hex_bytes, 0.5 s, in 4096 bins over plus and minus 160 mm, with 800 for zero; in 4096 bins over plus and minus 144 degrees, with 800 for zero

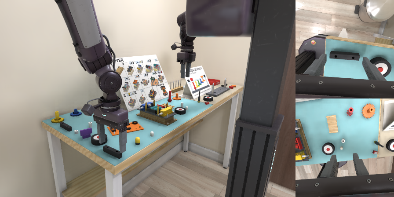R 202 182 1023, 0 100 0, 67 0 75, 38. L -114 325 559, 0 100 0, -81 0 59, 85. Base. Camera 364, 0 29 96, 100 -1 0

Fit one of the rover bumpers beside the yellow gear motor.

800800800800800800A7B8017FF91A7FE8047FF6AC800800800
